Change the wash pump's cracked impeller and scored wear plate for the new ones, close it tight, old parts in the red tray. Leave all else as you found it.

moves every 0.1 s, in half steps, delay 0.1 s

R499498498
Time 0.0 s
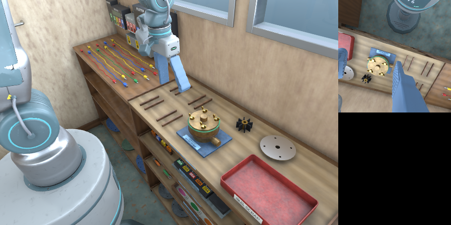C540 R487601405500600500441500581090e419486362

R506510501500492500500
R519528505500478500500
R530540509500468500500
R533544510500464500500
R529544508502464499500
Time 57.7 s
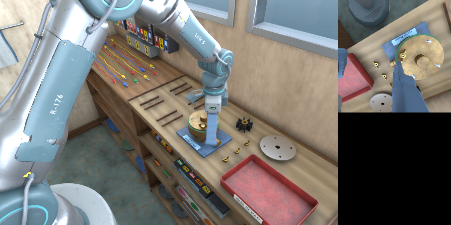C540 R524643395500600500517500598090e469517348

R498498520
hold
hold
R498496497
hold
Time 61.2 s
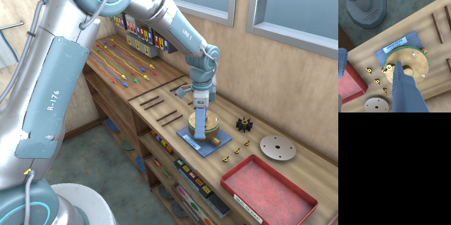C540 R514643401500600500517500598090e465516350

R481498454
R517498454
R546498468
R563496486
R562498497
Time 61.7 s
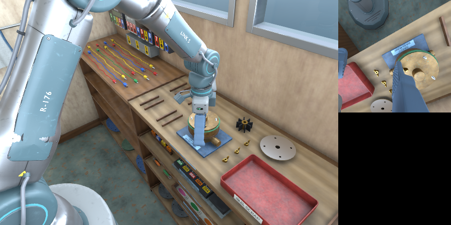C540 R516642393500600501517500599090e464513346

R543498522
R515498542
R479496542
R453496527
R436496512
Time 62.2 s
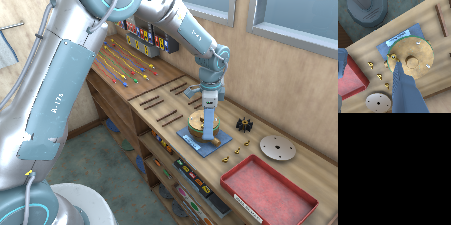C540 R521642400500600500517500599090e468517350

R436496500
R457496475
R483498452
R517498454
R544498468
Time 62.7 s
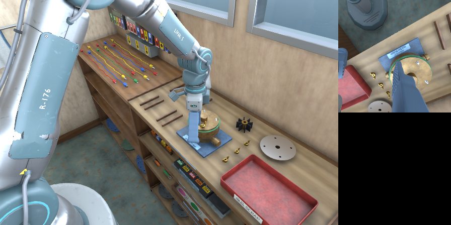C540 R512642395500600500517500599090e462512347

R562498485
R563498493
R541498506
R516496518
R502496522
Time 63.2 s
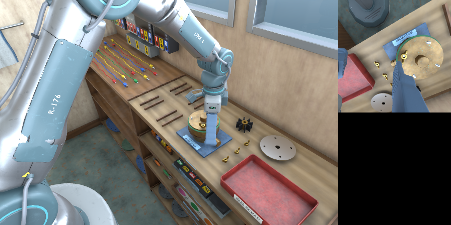C540 R524642394499600500517500598090e469516346

R498496520502500499460
R494498518500500500460
R492498516500500500460
R490498513
R489498506500500500462
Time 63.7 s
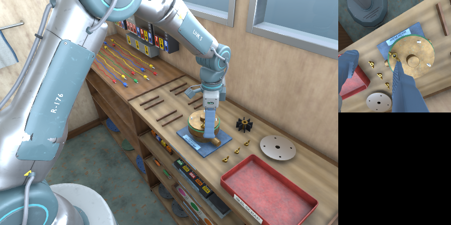C540 R523642400500600500517500598050e468517350

hold
hold
hold
hold
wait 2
R499498506
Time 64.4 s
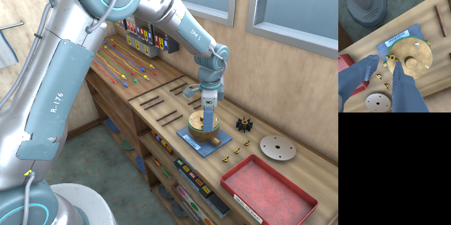C540 R522642400500600500517500598036e468517350

R498500514
R490502513
R481504505
R482504499
R485506497
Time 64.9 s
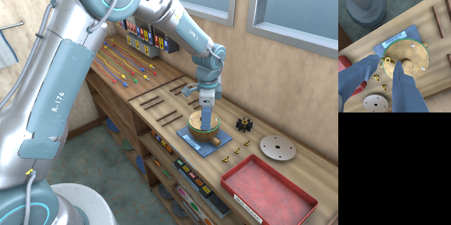C540 R520643402500600500517500598036e468518351

R490506500
R494506499500500500489
hold
hold
hold
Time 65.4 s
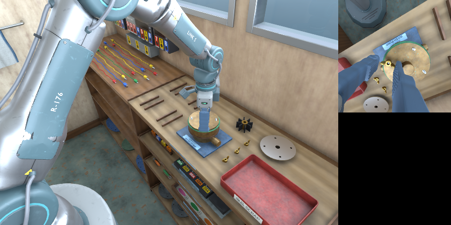C540 R519644402500600500518500598032e467518351

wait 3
R496494501
R496488501
R498482501
R498478501
R499472498
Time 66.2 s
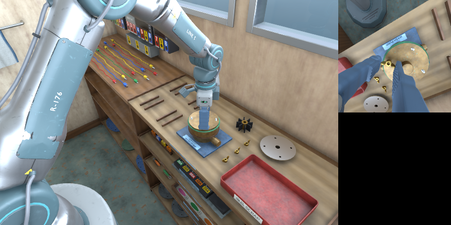C540 R519642402500600500517500598031e466517351

R498470497
R499478498
hold
hold
hold
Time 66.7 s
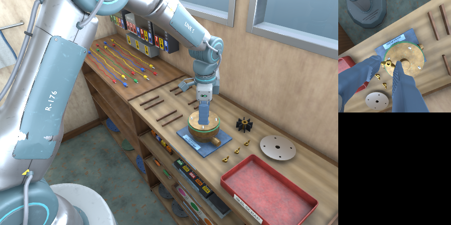C540 R519637402500600500517500598031e465515349

hold
hold
R499498496
hold
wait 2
R505498468500512500500
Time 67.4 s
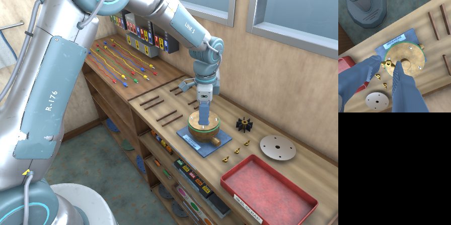C540 R519638402500600500517500598031e465515349

R513498436500526500500
R518498417502534499500
R520500413500538500500
R518508417498540501500
R517518425498540501500
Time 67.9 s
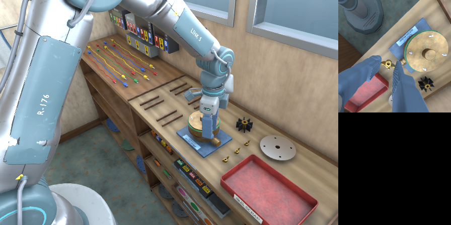C540 R523638384500600501543499590031e466511341

R514536440499538498500
R513552454499538498500
R511568471499540498500
R508578484499538498500
R504576489500530500500
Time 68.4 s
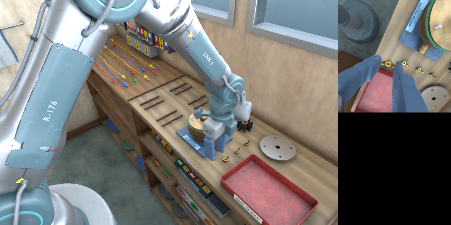C540 R526652372500600501573500568031e473514338

R501564492500522500500
R499550496500512500500
R499540498
R499528498
R497516500499500498510
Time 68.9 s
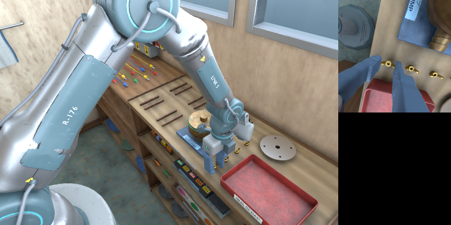C540 R527668371499600500582500558031e482524343

R497506500499500498507
hold
hold
hold
hold
hold
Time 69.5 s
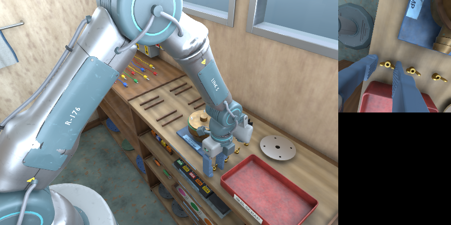C540 R527669371500600500582500558038e483525344

hold
hold
R498496501
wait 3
R500488500
R501476502
R501456502502496499500
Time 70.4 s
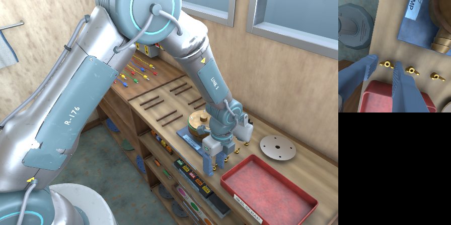C540 R527668371500600500582500558038e482525343

R498440501500486500500
R492418503500462500500
R489404509500440500500
R486404518501428502500
R485416530501426502500
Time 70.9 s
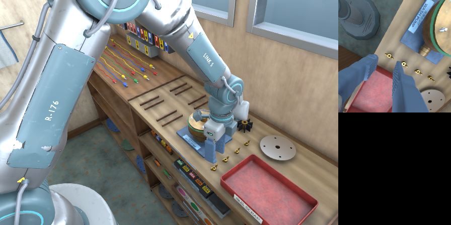C540 R526648373501600500559499581038e473515339

R482442552500424500500
R480466575500424500500
R476486593500424500500
R475496601500426500500
R474500602500428500500
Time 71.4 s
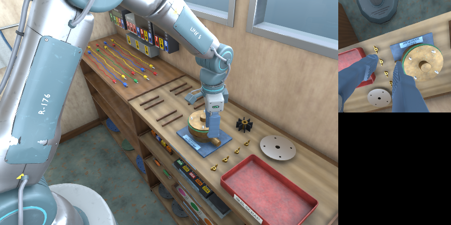C540 R522637391500600500492500600038e466512342

R476500595501432502500
R479500577503444500500
R485500558503458500500
R491498530503476500500
hold
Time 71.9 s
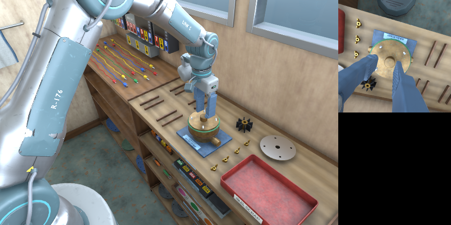C540 R517638413500600500443500582038e465518354

hold
hold
R500498497500500500500
hold
R500506497
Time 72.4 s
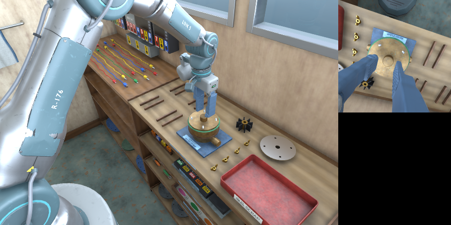C540 R517638413500600500442500582038e465519355

R499522496
R499532496
R500532497
R502522496
R501512494
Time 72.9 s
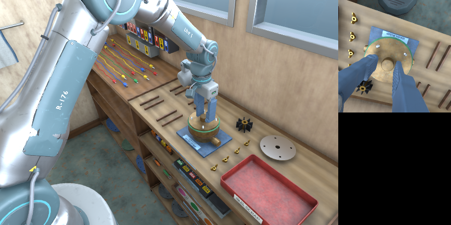C540 R517645413500600500442500582038e466521357

R501504494
R499500496
hold
R499498498500500500474
hold
hold
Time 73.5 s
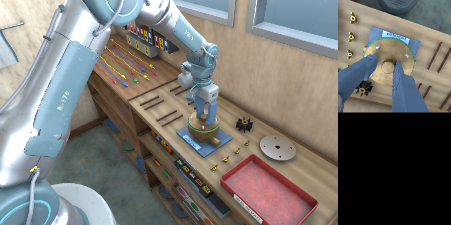C540 R517646412500600500442500582034e467522357

hold
hold
R500488497
R500478497
R499462498
R498454497
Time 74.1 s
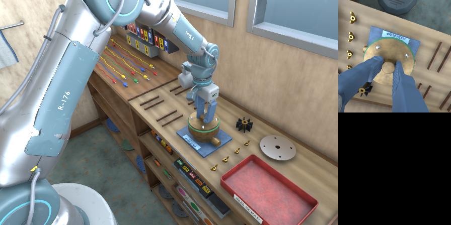C540 R518646412499600500442499582027e467522357

R498466497
hold
R502494499
hold
hold
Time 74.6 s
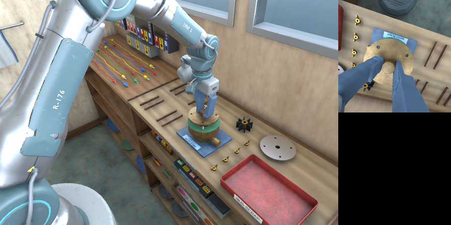C540 R517640412500600500442500582027e465519355

R498492497499500498500
R489492506
R475492523
R459492542
R446492555
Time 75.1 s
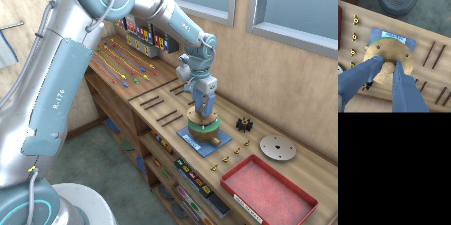C540 R515640415500600500442500582027e464519356

R435492566
R430492573
R427494575
R425500577
R427510575
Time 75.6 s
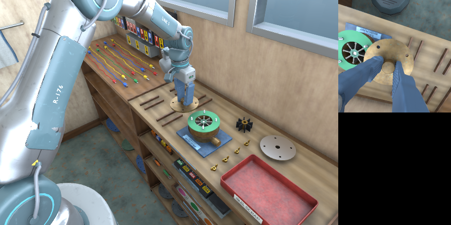C540 R499639433501600499442501582027e456522366

R429518574
R430528570
R430534570
R432536569
R433536570
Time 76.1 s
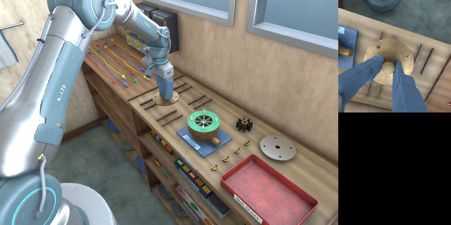C540 R480646454500600499442501582027e448532379

R437534565
R443530557
R456528545
R471530528
R486532514
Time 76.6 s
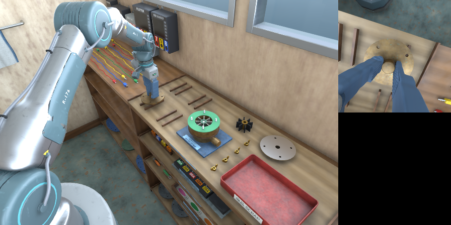C540 R464657471501600500442501582027e441547391

R495528504
R500522497
R501512494
R500506497500500500510
hold
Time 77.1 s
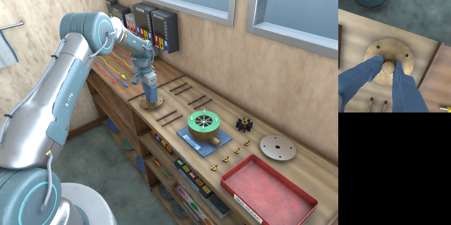C540 R462665474500600500442500582027e441552393

hold
R499504496
hold
hold
R498488497
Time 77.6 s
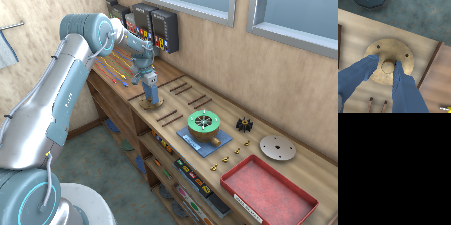C540 R462665474500600500442500582037e441553394

R499470498
R500446497
R507434489
R528436468502500503500
R550446448505500503500
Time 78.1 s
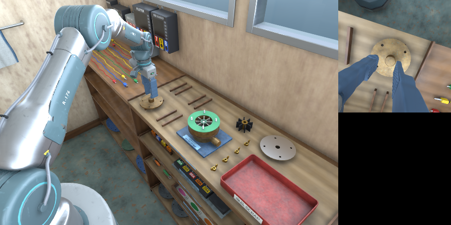C540 R463654473500600500442500582037e441548391

R566458432505500503500
R570466427505500503500
R573472427505500506500
R573472427505500506500
R573470427505500503500
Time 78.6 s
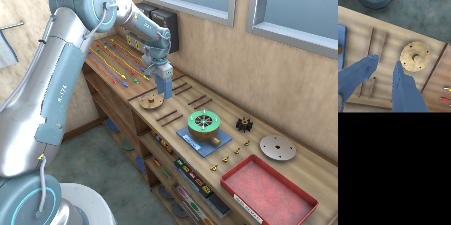C540 R481645455496600506442492581037e450532378

R571470426505500503500
R570474424505500503500
R570478424505500503507
R568484421505500503500
R567488417505500503500
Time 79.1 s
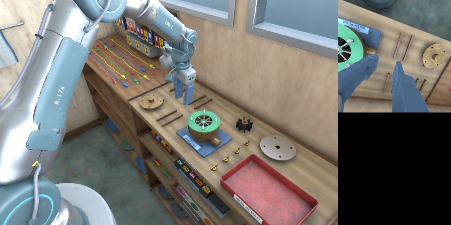C540 R500639435492599512443486581043e459523364

R566496415505500503500
R563498415505500503500
R560502417504500505500
R553502422504500505500
R545502437504500502500
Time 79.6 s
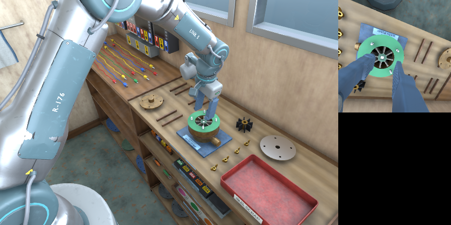C540 R517639413488598517443479580044e468518352

R533500451503500500500
R516498472
R504498489500500500500
hold
hold
R500516500
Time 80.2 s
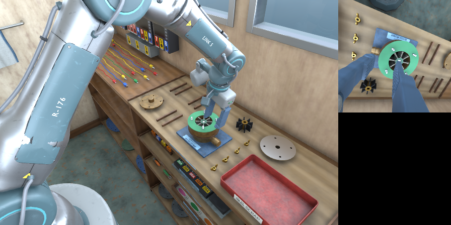C540 R523640404487597519444477579044e472518346

R499534498
R499538498
R499530498500500500500
R499522498
R499516496
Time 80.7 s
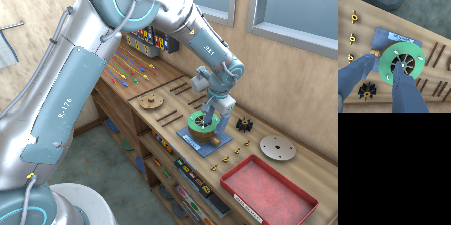C540 R523647404486597519443477579044e475521348

hold
R501502494
hold
R501500494500500500480
R499500496
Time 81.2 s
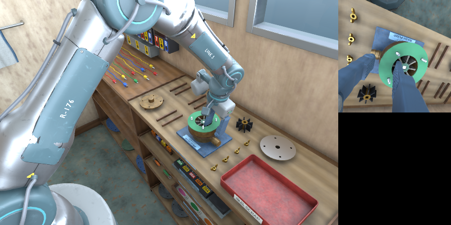C540 R523649404487597519444476579044e476523349

hold
hold
hold
hold
R498496501
R498488501
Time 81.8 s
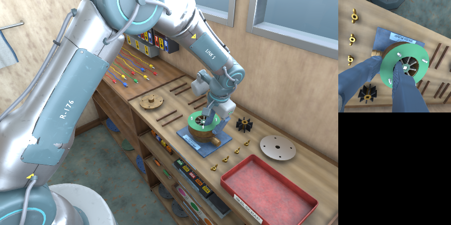C540 R523649404486597519443476579029e476522348

R498478501
R498470501
R498464501500502500500
R498458501
R498462501
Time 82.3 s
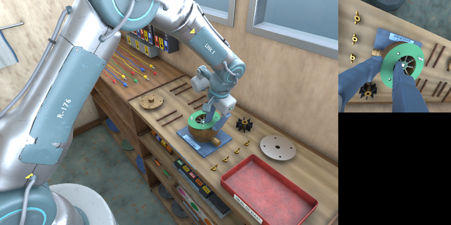C540 R523643404486597518443477579027e474519347

R500478500
hold
hold
hold
R497498500500500500520
R496498501
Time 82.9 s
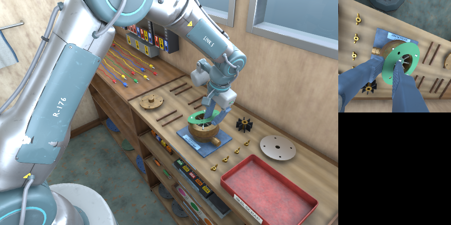C540 R523640404486597519444477579024e473518346

hold
hold
hold
hold
hold
R498518497502500499500
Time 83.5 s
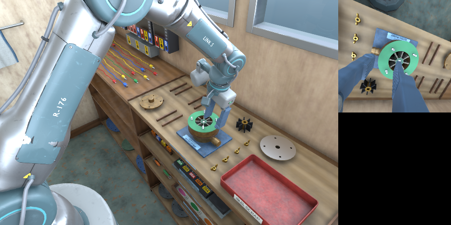C540 R523640404486597519444477579044e473518346

R498536497
R499538498
R499530498
R499520496
R499514496
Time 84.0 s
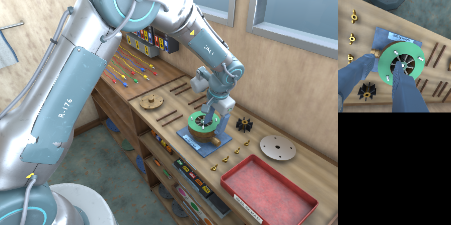C540 R523647404486597519444476579044e475522348

R499506496
R501504494
R500504497499500498480
R500502497
R500502497500500500500
